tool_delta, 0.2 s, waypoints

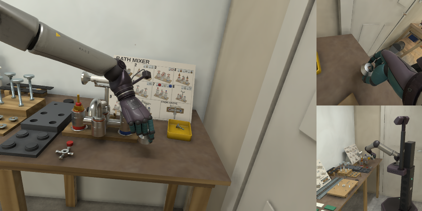R -2 329 555, 23 97 11, 56 -4 -83, 28, tips 15 16 124, 16 74 125, 6 45 63, -10 43 56, -22 42 51. Base. Camera 407, 4 36 93, 99 -12 0

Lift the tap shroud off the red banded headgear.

R502513551500501500485t501516498i501484497m500500500r500500500l500500500
